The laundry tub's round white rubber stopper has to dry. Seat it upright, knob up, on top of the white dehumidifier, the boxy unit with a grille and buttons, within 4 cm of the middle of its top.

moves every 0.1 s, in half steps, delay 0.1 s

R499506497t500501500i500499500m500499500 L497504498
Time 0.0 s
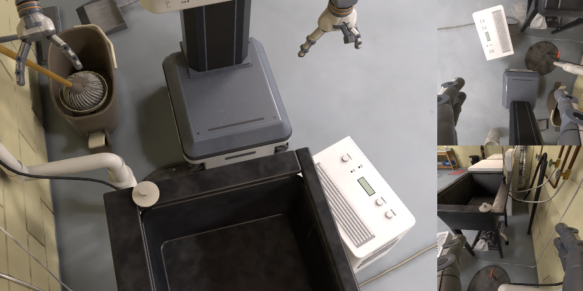C564 R384785445528547416406497467126t500425646i512574647m488574647e385762504 L565786462500600500403500477126t500575645i512426647m488426647e558736480

R505502482502500501500t500509500i500491500m500491500 L501500498
R514506451503498502500t500512500i500488500m500488500 L499500495
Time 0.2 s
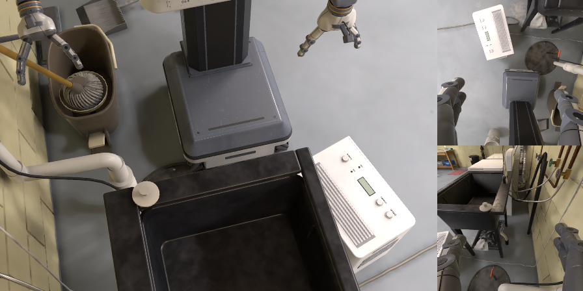C564 R384785445527547416406496467126t500426646i512572647m488572647e386762505 L565786463500600500403500477126t500575645i512426647m488426647e558736481

R526512423504498505500t500511499i500489499m500489499 L498502492
R536514412504498505500t500508499i500490499m500490499
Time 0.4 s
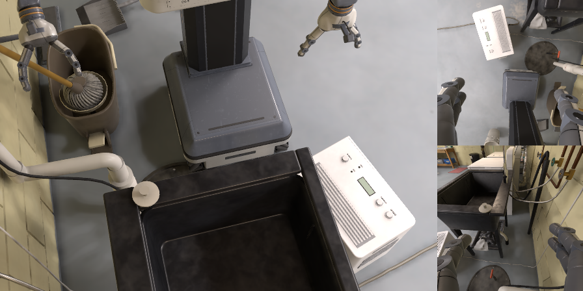C564 R387785438528549417406496466111t500435646i512563647m488563647e387761501 L565786463500600500403500477126t500575645i512426647m488426647e558736481

R544516410506498506500t500506500i500489500m500489500 L499504495
R552518410508498507500t500506500i500488500m500488500 L498504496
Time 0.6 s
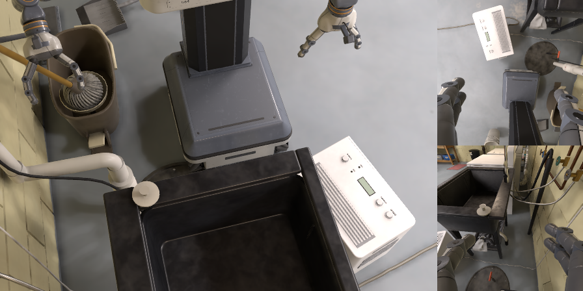C564 R391786428527551419406495465100t500440645i512557646m488557646e389761492 L565786462500600500403500477126t500575645i512426647m488426647e558736480

R560518412508498507500t500506500i500488500m500488500 L498504499
R563520414507498508500t500507500i500488500m500488500
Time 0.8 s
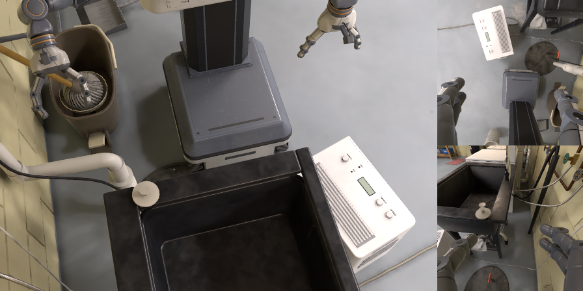C564 R397788418527554421407493464089t500444646i512549647m488549647e394761483 L565786462500600500403500477126t500575645i512426647m488426647e558736480

R567522419507496508500t500508500i500488500m500488500
R573524424508496507500t500509500i500495500m500495500
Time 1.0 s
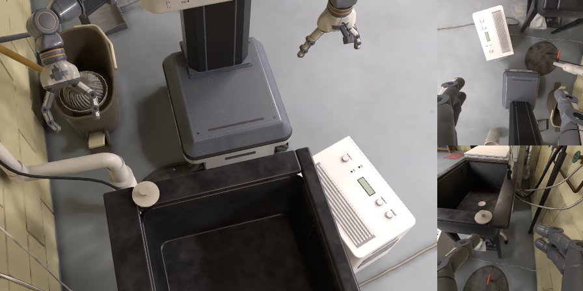C564 R404790409526557422408491463077t500448646i512542647m488542647e399761474 L565786462500600500403500477126t500575645i512426647m488426647e558736480

R577526429508496509500t500509500i500495500m500495500
R580530433508496509500t500509500 L499502497
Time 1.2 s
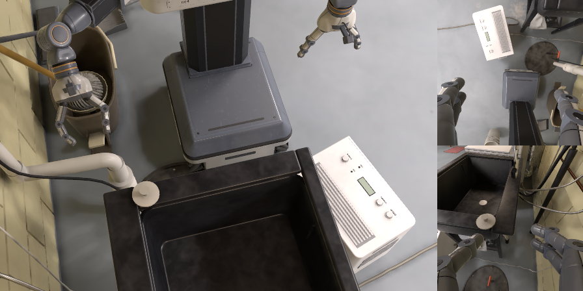C564 R413793401526561425409490461068t500454646i512538647m488538647e406762466 L565786462500600500403500477126t500575645i512426647m488426647e558736480

R583534439510496510500t500499500i500499500m500499500
R584538446512496511500t500507499i500492499m500492499 L499502497
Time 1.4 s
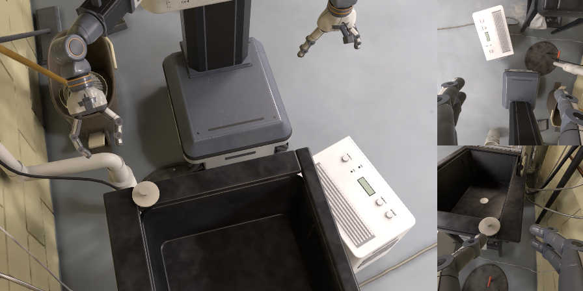C564 R422796394524564427410488459061t500459646i512537647m488537647e413762458 L565786462500600500403500477126t500575645i512426647m488426647e558736480

R578542457511494513500t500504500i500499500m500499500
R567548467513494514500t500508499i500495499m500495499
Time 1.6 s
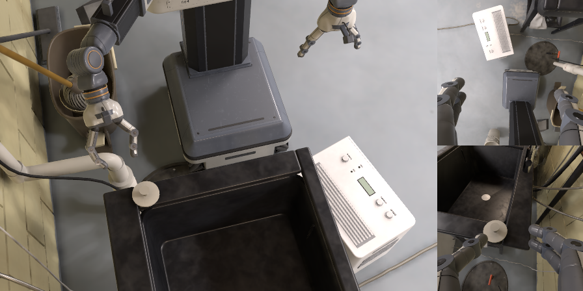C564 R431800389522569431411485457056t500460645i512533646m488533646e421763452 L565786462500600500403500477126t500575645i512426647m488426647e558736480

R547550478515494513500t500501500i500503500m500503500
R524548491514494512500
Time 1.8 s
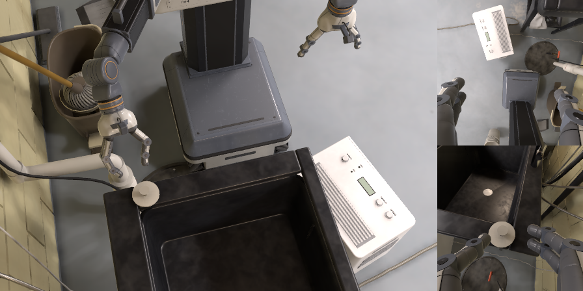C564 R438805386520573435413483454052t500464645i512532646m488532646e428765447 L565786462500600500403500477126t500575645i512426647m488426647e558736480

R508536498508496509500
R503518499504498505500
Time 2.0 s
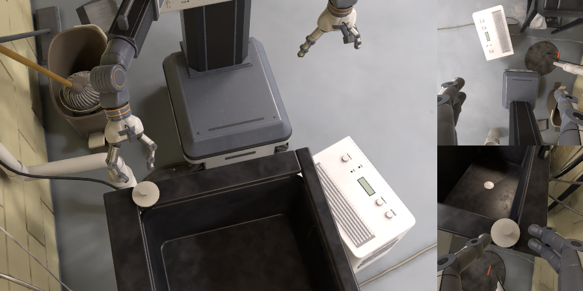C564 R440810386518577439415481451055t500463645i512535646m488535646e432767443 L565786462500600500403500477126t500575645i512426647m488426647e558736480

hold
hold
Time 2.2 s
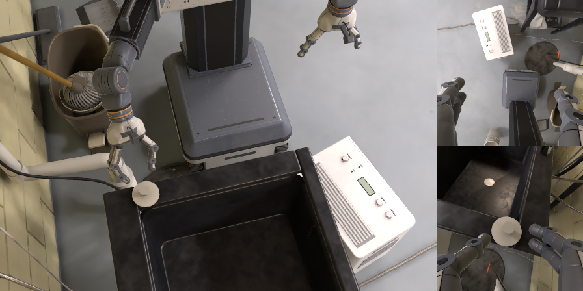C564 R440811386517578440415480451056t500463645i512535646m488535646e433768443 L565786462500600500403500477126t500575645i512426647m488426647e558736480

hold
hold
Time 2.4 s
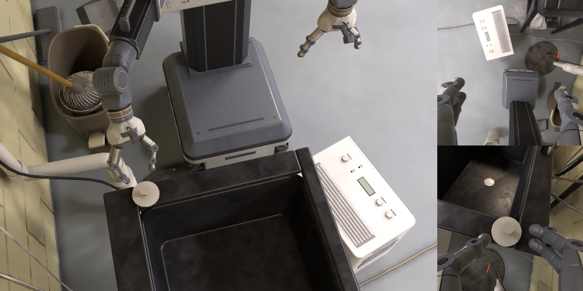C564 R440811386517578440415480451056t500463645i512536646m488536646e433768442 L565786462500600500403500477126t500575645i512426647m488426647e558736480

R497506498
R497508498
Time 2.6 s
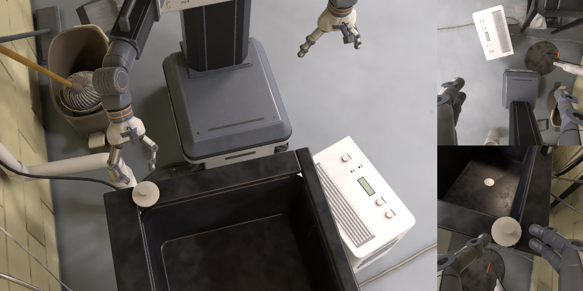C564 R440811386517578440415480451056t500463645i512536646m488536646e433768442 L565786462500600500403500477126t500575645i512426647m488426647e558736480

hold
R498504496
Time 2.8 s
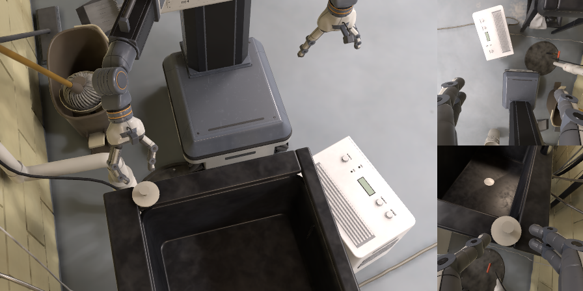C564 R440811386517578440415481451056t500463645i512536646m488536646e433768443 L565786462500600500403500477126t500575645i512426647m488426647e558736480

hold
hold
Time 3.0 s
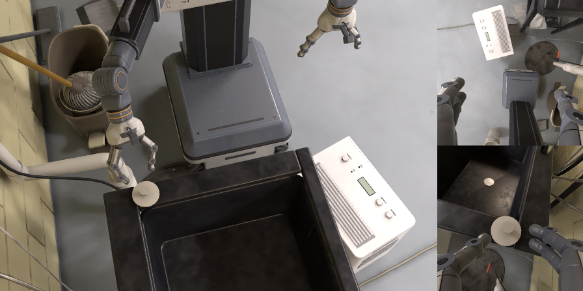C564 R440811386517578440415480451056t500463645i512536646m488536646e432768442 L565786462500600500403500477126t500575645i512426647m488426647e558736480

R503518486t500505500i500495500m500495500
R508534474
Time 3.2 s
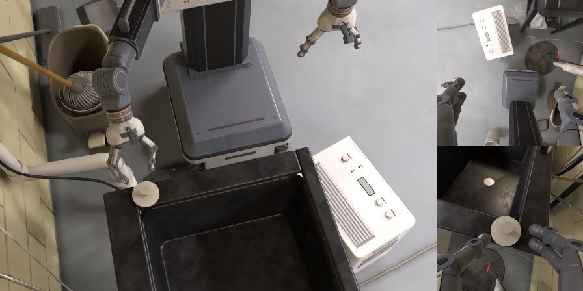C564 R440811385517578439415480451056t500463645i512535646m488535646e432768442 L565786462500600500403500477126t500575645i512426647m488426647e558736480

R507540472t500505500
R507538476t500505500i500496500m500496500
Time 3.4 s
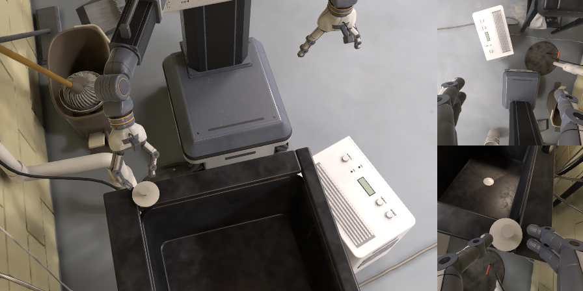C564 R441815382517578440415481451048t500467645i512532646m488532646e433771440 L565786462500600500403500477126t500575645i512426647m488426647e558736480

R505534482t500502500i500498500m500498500
R502532488t500505499i500496500m500496500
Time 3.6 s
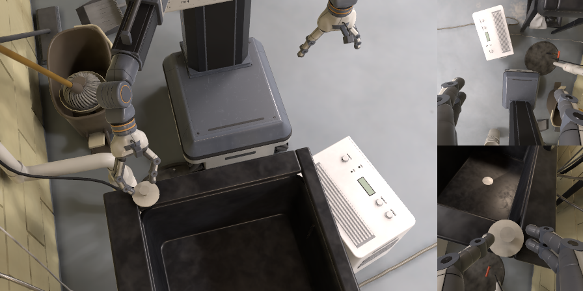C564 R441819380517578440415481451044t500469645i512530646m488530646e434774438 L565786462500600500403500477126t500575645i512426647m488426647e558736480

R501526489t500501500i500499500m500499500
R501520494t500504500i500497500m500497500
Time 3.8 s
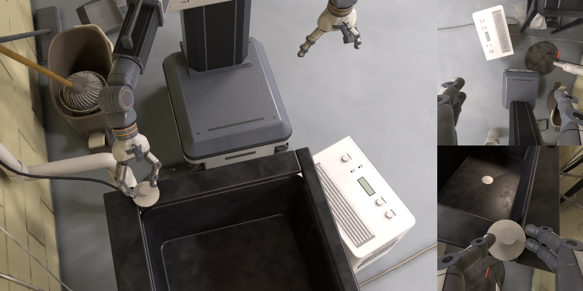C564 R442822379517578440415480451040t500471645i512528646m488528646e434776437 L565786462500600500403500477126t500575645i512426647m488426647e558736480

R499514497t500499500i500500501m500500501
Rt500499500
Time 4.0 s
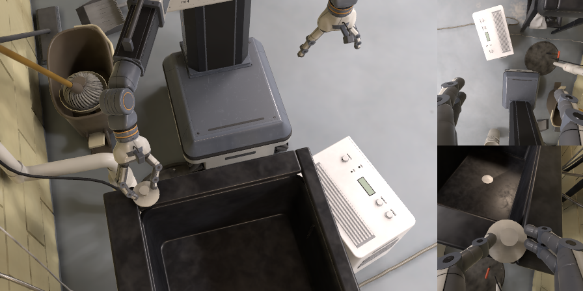C564 R442823379517578440415481451038t500472645i512527646m488527646e434778436 L565786462500600500403500477126t500575645i512426647m488426647e558736480

hold
Rt500504501i500495500m500495500
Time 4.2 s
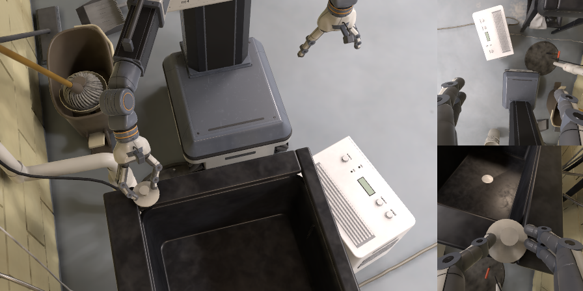C564 R442824379517578440415481451040t500471645i512528647m488528647e434778436 L565786462500600500403500477126t500575645i512426647m488426647e558736480

Rt500511501i500487500m500487500
Rt500511500i500487499m500487499
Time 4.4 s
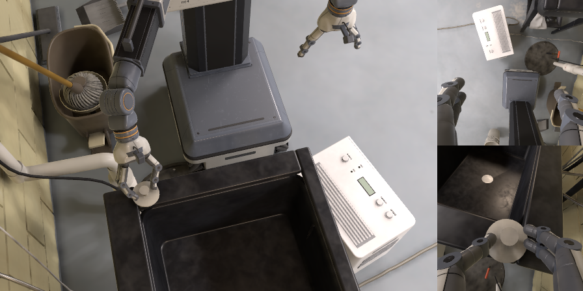C564 R442823379517578440415480451035t500473646i512526647m488526647e434778436 L565786462500600500403500477126t500575645i512426647m488426647e558736480

Rt500502499i500498499m500498499
Rt500506498i500496498m500496498
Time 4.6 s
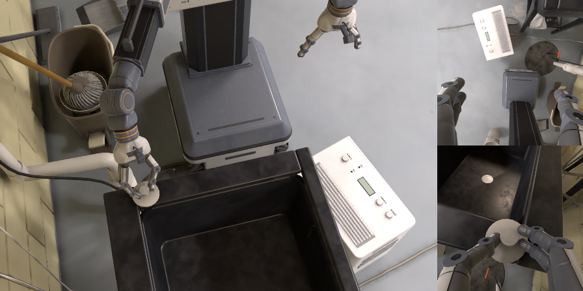C564 R442823379517578440415480451019t500481646i512517647m488517647e434778436 L565786462500600500403500477126t500575645i512426647m488426647e558736480

Rt500509497i500493498m500494498
Rm500493499
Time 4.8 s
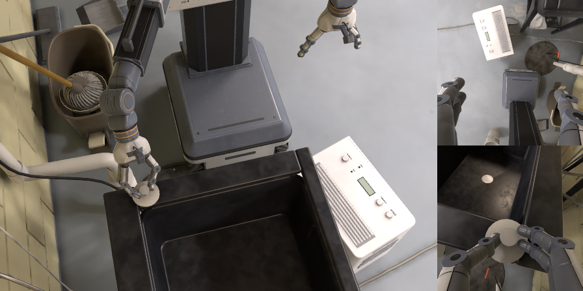C564 R442823379517578440415480451018t500482645i512517646m488517646e434778436 L565786462500600500403500477126t500575645i512426647m488426647e558736480

Rm500495499
R498502499i500492498
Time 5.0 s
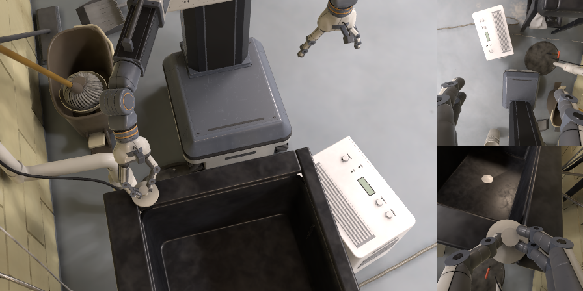C564 R442823379517578440415480451013t500484644i512517646m488512645e434778436 L565786462500600500403500477126t500575645i512426647m488426647e558736480

R498488499
R501470498m500499500
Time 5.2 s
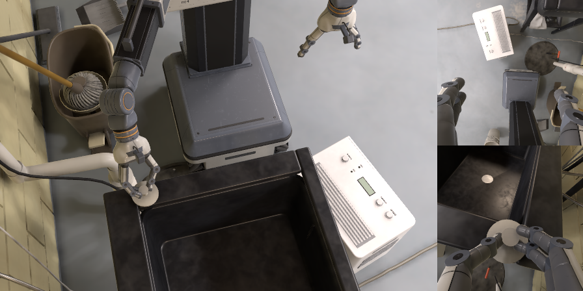C564 R442823379517578440415480451012t500485644i512517646m488511645e434778436 L565786462500600500403500477126t500575645i512426647m488426647e558736480

R504454498t500506498i500492497
R507442500m500499500
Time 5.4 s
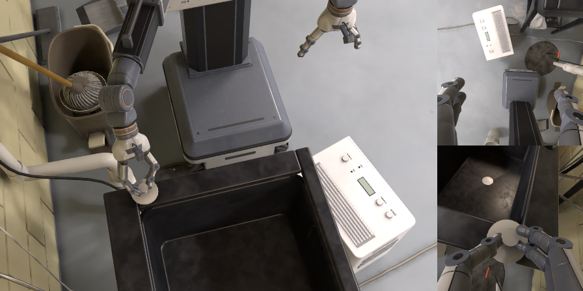C564 R442818379517578440415481451012t500485644i512517647m488510645e434775436 L565786462500600500403500477126t500575645i512426647m488426647e558736480

R512444502
R515452502
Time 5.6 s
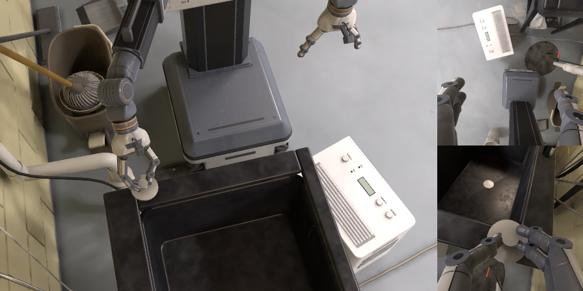C564 R443811379517578439415480451011t500485644i512516646m488510645e435770436 L565786462500600500403500477126t500575645i512426647m488426647e558736480

R510474499
hold
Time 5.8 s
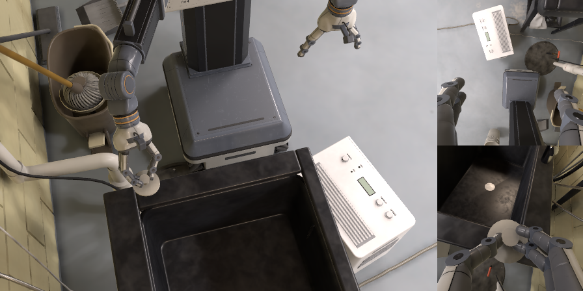C564 R445806380517578439415480451011t500485644i512516646m488510645e437765437 L565786462500600500403500477126t500575645i512426647m488426647e558736480

R499502497
hold
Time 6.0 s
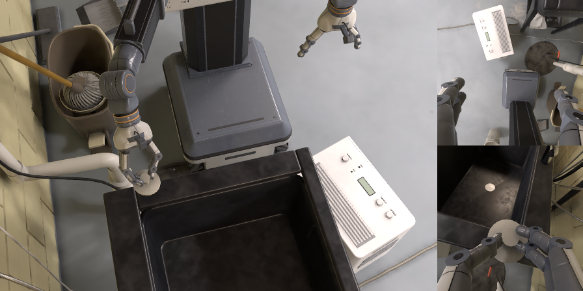C564 R445806380517578440415480451011t500485644i512516646m488510645e437764437 L565786462500600500403500477126t500575645i512426647m488426647e558736480

hold
hold
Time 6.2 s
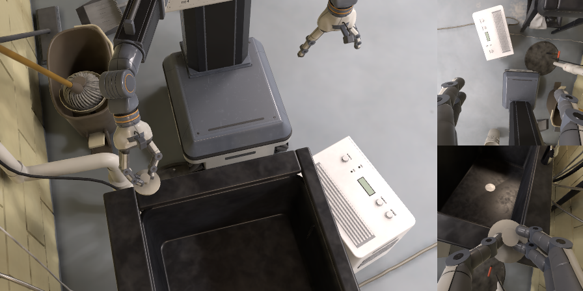C564 R445806380517578440415480451011t500485644i512516646m488510645e437764437 L565786462500600500403500477126t500575645i512426647m488426647e558736480

R500506496
hold
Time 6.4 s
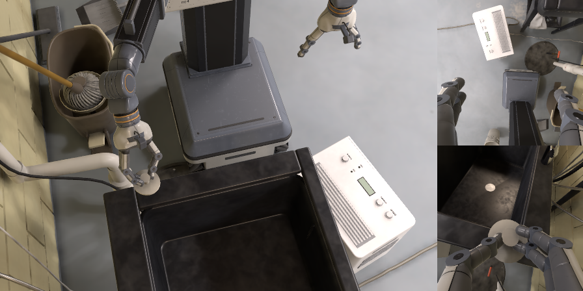C564 R445806380517578440415480451011t500485644i512516646m488510645e437764437 L565786462500600500403500477126t500575645i512426647m488426647e558736480

hold
hold
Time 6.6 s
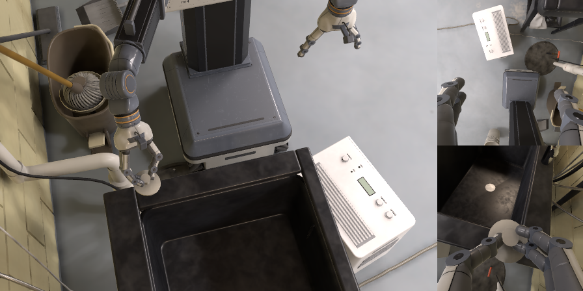C564 R446806380517578440415480451011t500485644i512516646m488510645e437764437 L565786462500600500403500477126t500575645i512426647m488426647e558736480

R526496499500498500500 L520502502500494500500
R557490501500496500500 L542502508500490500500
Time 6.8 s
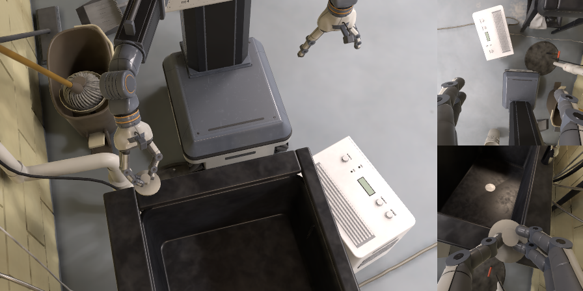C564 R446806380517578440415480451011t500485644i512516646m488510645e437764437 L566786462500600500403500476126t500575645i512426647m488426647e558736480

R579486506500494500500 L550504510500488500500
R589484509501494498500 L545504510501486498500
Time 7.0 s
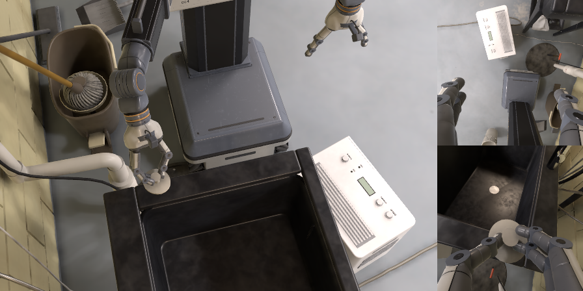C564 R454804380518578440416480449011t500485644i512516646m488510645e442763437 L571786464500600500404499472126t500575645i512426647m488426647e561736481

R597480512501494498500 L544502511501486498500
R600480511500492500500 L544502511500488500500
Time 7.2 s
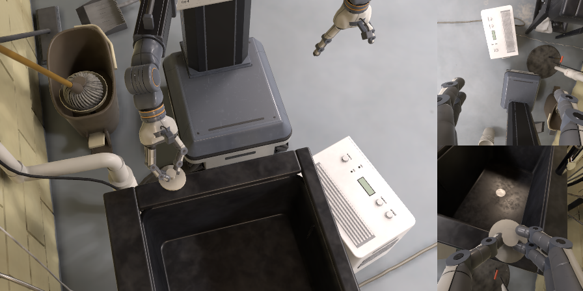C564 R464802382520578440417481447010t500485644i512516646m488510645e449761438 L576786465500600500406500467126t500575645i512426647m488426647e565736482

R600482514500492500500t500505499i500492498m500499500 L541502512500490500500
R601482516500492500500 L539502513500490500500
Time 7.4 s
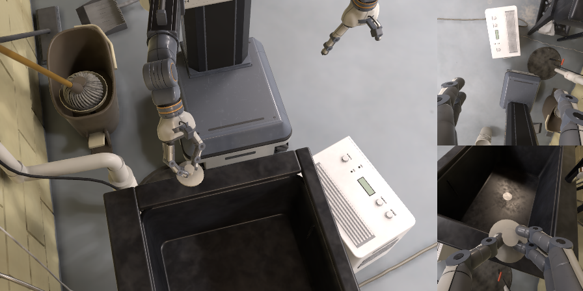C564 R476799383521578441419480445010t500485644i512516646m488510645e458759439 L581786467500600500407499463126t500575645i512426647m488426647e570736484

R600484518500492500500 L539502513501488498500
R599486520501490498500t500506498i500491497m500499500 L537502512501488498500
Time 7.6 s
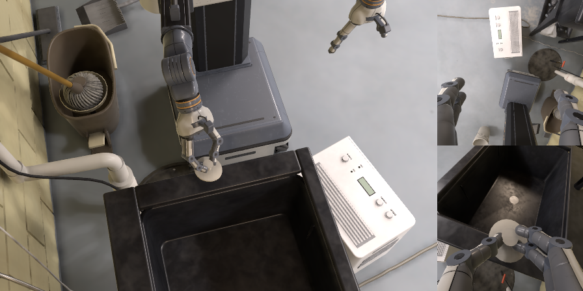C564 R487797385523578441421480443010t500485645i512515646m488509645e466757441 L586786469500600499409499459126t500575645i512426647m488426647e573736485

R601490521501490498500 L534502513500490500500
R601492521500490500500 L531502513500492500500
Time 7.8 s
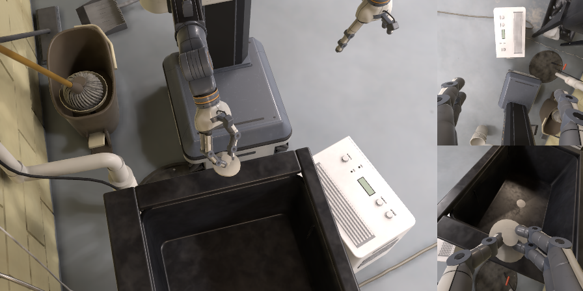C564 R498795388525578442423480440010t500485645i512515646m488509645e474755442 L590786470500600500411500455126t500575645i512426647m488426647e576736486

R601496521498490499500 L528502511501492498500
R601502521498490499500 L526504510501492498500
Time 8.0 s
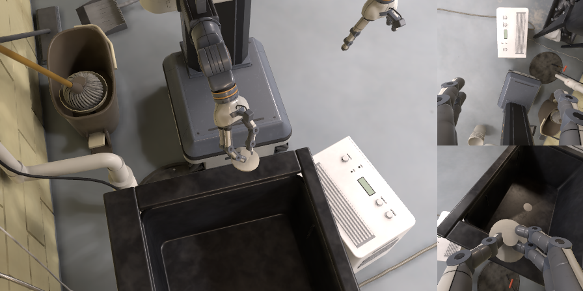C564 R510794390527578443425480437010t500485645i512515646m488509645e483754444 L594786472500600499412500452126t500575645i512426647m488426647e580735488

R601510521501490498500 L525504509500492500500
R602514519501490498500 L520502509502494501500
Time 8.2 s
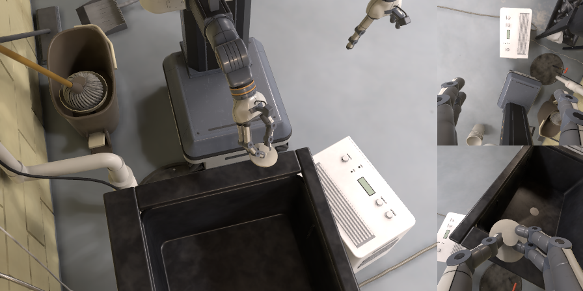C564 R521794393529577444427480435010t500485645i512515646m488509645e491754446 L597786474500600499414500450126t500575645i512426647m488426647e582735489

R600522518500490500500 L517502507502494501500
R597528519500490500500 L515502506
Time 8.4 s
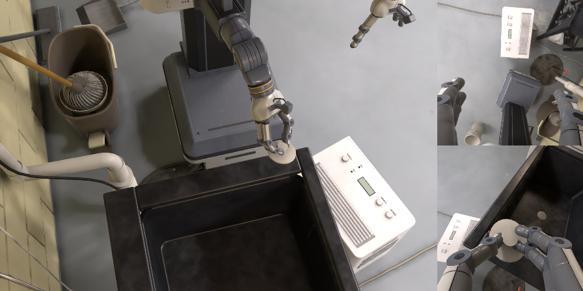C564 R533795395531577445429480432010t500485645i512515646m488509645e499754447 L599786475500600500415500448126t500575645i512426647m488426647e584735490

R597536519500490500500 L513502505501496498500
R596542518500490500500 L510502503
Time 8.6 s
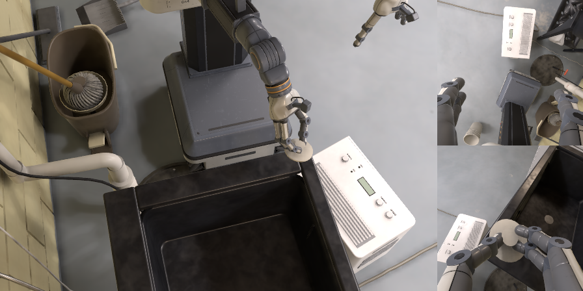C564 R544799397533577446432480430010t500485645i512515646m488509645e507756448 L601786476499600500416500446126t500575645i512426647m488426647e586735491

R591548518500490500500 L507504500500498500500
R588554520501490498500 L504504498
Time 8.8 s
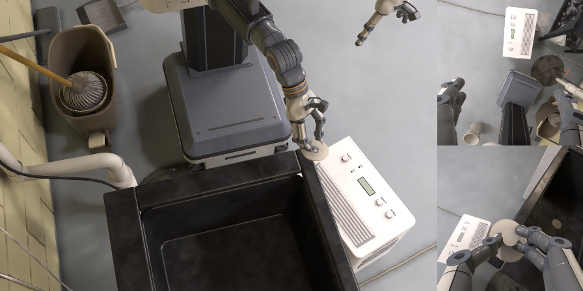C564 R554803399535577447435479427010t500485645i512515646m488509645e516760449 L602786477500600500416500446126t500575645i512426647m488426647e586735491

R585560521501490498500
R582564522498490499500
